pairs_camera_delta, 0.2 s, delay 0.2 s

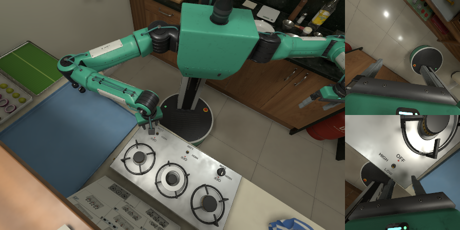R -109 50 764, -8 46 89, -92 30 -24, 50. L 670 -41 737, -7 46 89, -100 -8 -4, 110. Base. Camera 833, 7 -46 -89

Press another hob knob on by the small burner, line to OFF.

R: position x=-93 y=-42 z=+23 rotation rx=-0.2 ry=+1.8 rz=+3.0 | L: position x=+0 y=+0 z=+0 | base forward=+0 left=+0 turn_left=+0.0
